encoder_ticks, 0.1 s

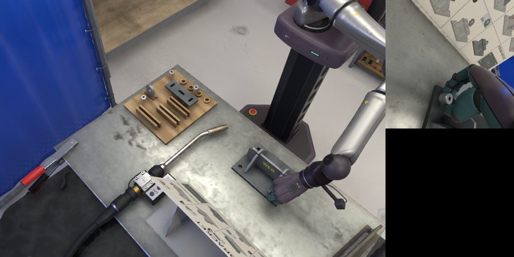R joints -74 94 -66 68 46 46 38, 560 292 42, -15 -31 -94, 96 -27 -6, 16, tips 15 28 124, 23 59 125, 6 59 125, -10 43 56, -22 41 51. Torso joints 802. Base. Camera 1092 375 1072, -42 -37 -83, -70 71 3
1209,3122,1293,2816,2566,2574,2478,16,15,28,124,23,59,125,6,59,125,-10,43,56,-22,41,51,802,0,0,2048

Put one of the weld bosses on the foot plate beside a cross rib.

1210,3123,1294,2815,2566,2573,2479,2,16,38,121,22,53,123,5,54,122,-10,43,56,-21,41,51,802,0,0,2048
